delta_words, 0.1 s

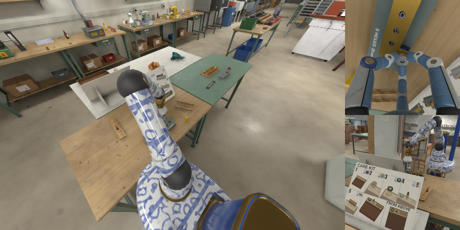R -83 687 539, 0 100 0, -65 0 76, 18, tips 0 -17 146, 14 9 146, -15 8 146. Base. Camera 760, 0 76 65, 100 0 0

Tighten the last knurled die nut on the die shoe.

R left 1 up 1 cw 28 close 15t500515493i481489489m517490490 B500500500
